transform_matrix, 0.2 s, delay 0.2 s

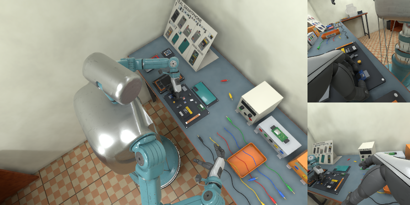R 268 -325 226, 0 82 -57, 100 0 0, 96, tips 15 -12 123, 21 106 124, 4 106 125. L 357 123 3, -44 0 -90, 1 100 0, 19, tips 17 -23 106, 17 -71 108, 6 -43 74. Base. Camera 98 -472 1224, 10 46 -88, 84 -52 -17
right matrix: 0.002 1.000 -0.003 0.268 0.573 0.001 0.820 -0.325 0.820 -0.003 -0.573 0.226; gripper: 0.096; thumb: 0.015 -0.012 0.123; index: 0.021 0.106 0.124; middle: 0.004 0.106 0.125
left matrix: -0.899 0.009 -0.438 0.357 0.010 1.000 0.002 0.123 0.438 -0.003 -0.899 0.003; gripper: 0.019; thumb: 0.017 -0.023 0.106; index: 0.017 -0.071 0.108; middle: 0.006 -0.043 0.074
base: 0.000 0.000 0.000

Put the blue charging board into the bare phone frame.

left matrix: -0.899 0.010 -0.438 0.356 0.010 1.000 0.002 0.123 0.438 -0.002 -0.899 0.000; gripper: 0.014; thumb: 0.017 -0.027 0.106; index: 0.017 -0.067 0.108; middle: 0.006 -0.044 0.075
